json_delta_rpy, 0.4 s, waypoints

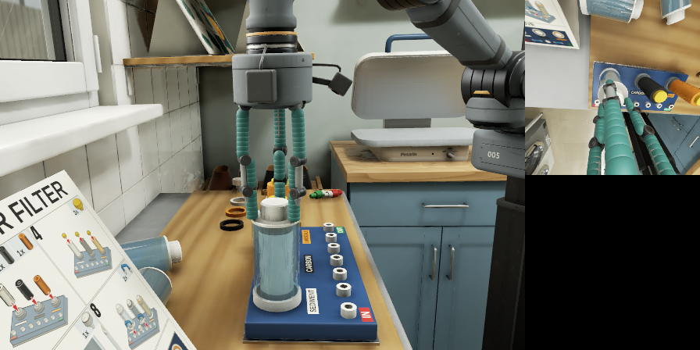R 691 1 1026, 0 0 -100, 28 -96 0, 50. Base. Camera 982 476 1207, -48 -84 -24, -86 50 -3

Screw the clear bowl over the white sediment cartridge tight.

{"arm": {"position": {"x": 0.3, "y": -0.6, "z": -0.2}, "rotation": {"roll": 0.4, "pitch": 0.1, "yaw": 49.6}, "grip": 0.22}}
